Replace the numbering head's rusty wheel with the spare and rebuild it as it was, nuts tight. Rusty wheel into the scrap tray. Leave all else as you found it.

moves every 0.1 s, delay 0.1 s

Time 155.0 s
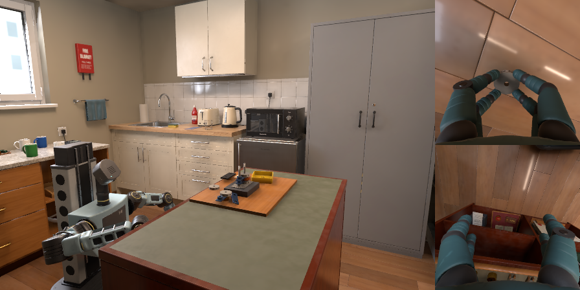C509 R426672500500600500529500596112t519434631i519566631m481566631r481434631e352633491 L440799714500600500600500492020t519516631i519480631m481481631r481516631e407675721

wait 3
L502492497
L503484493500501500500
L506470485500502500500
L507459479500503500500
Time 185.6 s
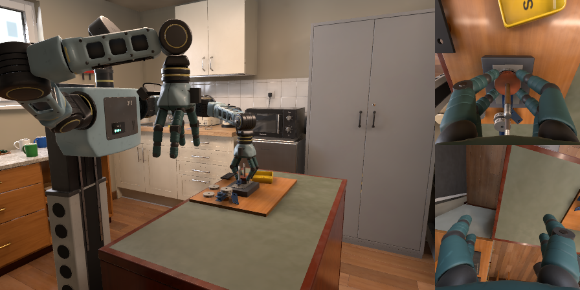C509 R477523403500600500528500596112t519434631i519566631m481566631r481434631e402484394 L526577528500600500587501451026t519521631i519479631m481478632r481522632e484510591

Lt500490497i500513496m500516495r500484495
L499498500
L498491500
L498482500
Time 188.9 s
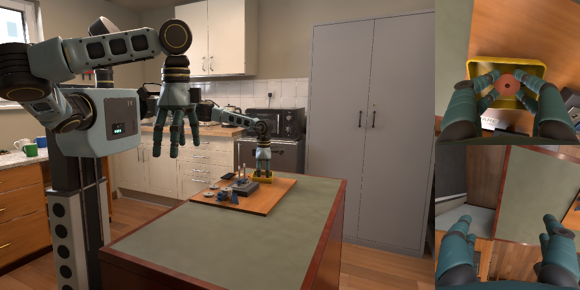C509 R477523403500600500528500596112t519434631i519566631m481566631r481434631e402485394 L550586557500600500481500402019t519517630i519482630m481479632r481521631e484515592

Lt499496498i500508497m500513495r500488496
L499498501t499504500i500499499m500504498r500497498
L499492501t499512501i500489501m500493500r500507500
L499483501t499514501i500486501m500489500r500510500
L499467500t500513501i500485501m500488500r500511500
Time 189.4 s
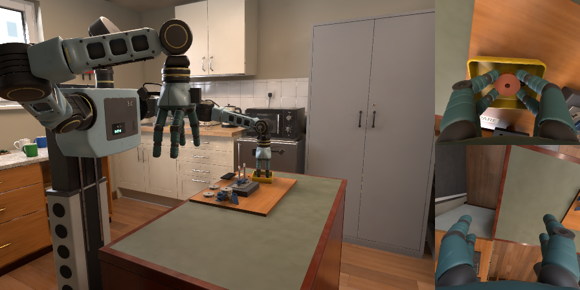C509 R477523403500600500528500596112t519434631i519566631m481566631r481434631e402485394 L550585557500600500481500402030t519523631i519478631m481477631r481524631e484515592

L498453500t500507500i500492500m500492500r500507500
L496441499t500502500i500497500m500497500
L492436497500501501500
L482440492500502501500
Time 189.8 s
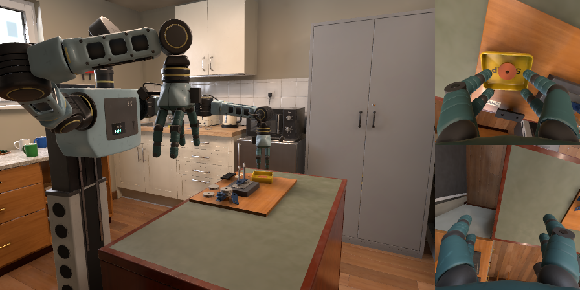C509 R477523403500600500528500596112t519434631i519566631m481566631r481434631e402485394 L550570556500600500481500402049t519532631i519467631m481468631r481532631e483510594

L471451486500504501500
L457475480500506500500
L448498476500507500500
L442516473500508501500e490502519
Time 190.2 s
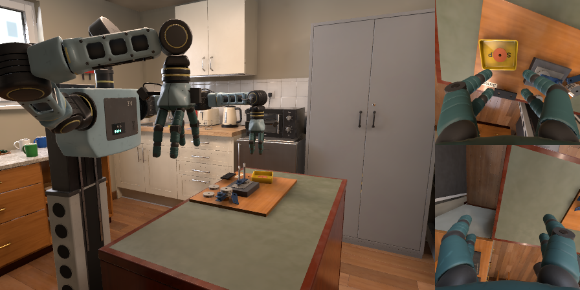C509 R477523403500600500528500596112t519434631i519566631m481566631r481434631e402485394 L540555551501600500476500403049t519532631i519468631m481468631r481532631e481503599

L441524472500508501500
L440526471500508501500
L440527471500508501500
L440527472500508502500
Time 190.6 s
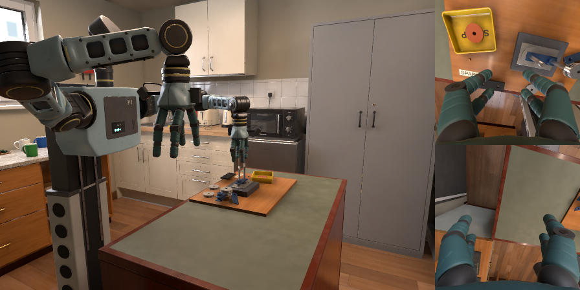C509 R477523403500600500528500596112t519434631i519566631m481566631r481434631e402484394 L521563542501600500467501406048t519532631i519468631m481468631r481532631e478504606

L441529472499508502500
L446533475499507501500
L453537478499506501500
L467537485500504501500
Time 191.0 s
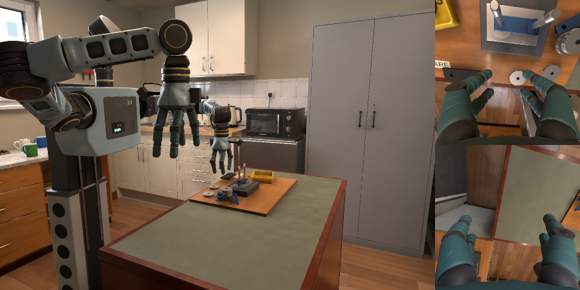C509 R477523403500600500528500596112t519434631i519566631m481566631r481434631e402484394 L502573533501600501459501409048t519532631i519468631m481468631r481532631e478508606

L481533492500503501500
L492522497
L497512500
hold
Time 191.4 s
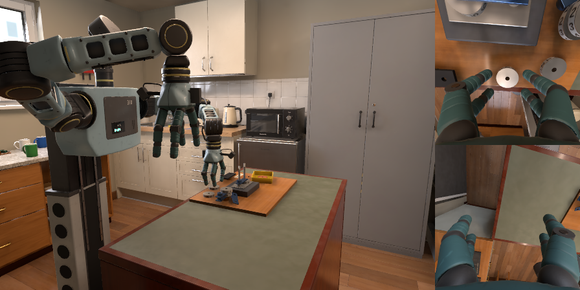C509 R477523403500600500528500596112t519434631i519566631m481566631r481434631e402484394 L496583530500600501456501410048t519532631i519468631m481468631r481532631e479512603

L499501501
hold
hold
L499504501t500495500i500505500m500505500r500495500
L499509501
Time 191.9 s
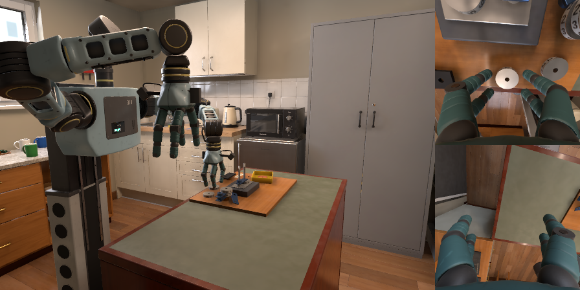C509 R477523403500600500528500596112t519434631i519566631m481566631r481434631e402484394 L495584530500600500456500410048t519532631i519468631m481468631r481532631e479513603

L499512501t500495500i500505500m500505500
L500510501t500495500i500505500m500505500r500495500
L499507501t500495500i500505500m500505500r500495500
Lt500494500i500505500m500505500r500495500
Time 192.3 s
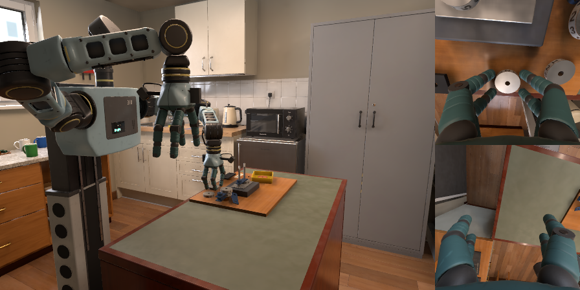C509 R477523403500600500528500596112t519434631i519566631m481566631r481434631e402484394 L496587530500600501456500410036t519526631i519473631m481474631r481527631e479514603

Lt500495500i500505500m500505500r500495500
L499501501t500494500i500505500m500505500r500495500
Lt500494500i500505500m500506500r500495500
Lt500493500i500501500m500501500r500499500
